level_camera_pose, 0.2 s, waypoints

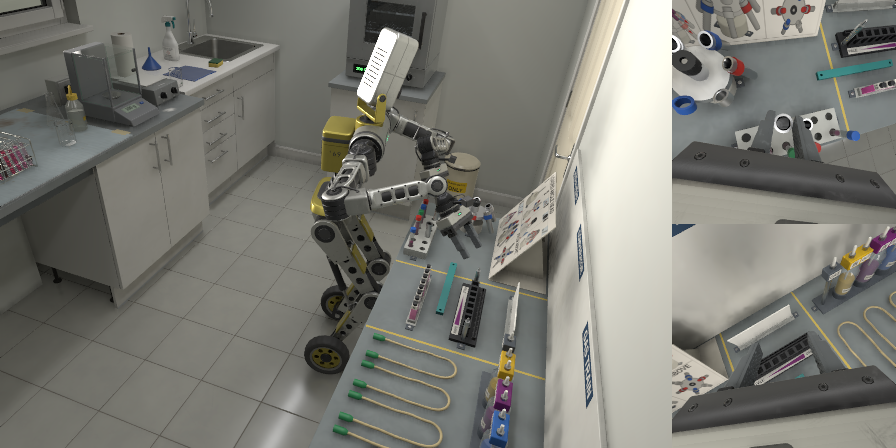R 437 837 1186, 54 71 -46, -65 0 -76, 64. L 446 937 1644, 34 85 -40, -71 -5 -70, 25. Base. Camera 1886, 3 55 84, 100 -6 0
R609709547554571454435500424064 L612734661534585460429495430025 B500500500

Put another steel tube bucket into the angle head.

L620730664529589465438489422017
